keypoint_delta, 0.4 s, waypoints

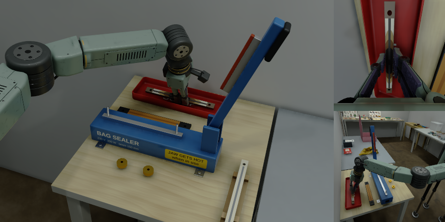R 71 708 943, 13 94 32, -34 35 -87, 17. Base. Camera 736, 2 63 77, 100 -3 0

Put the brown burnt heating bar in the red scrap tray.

R500500500504496508497503490 B500500500
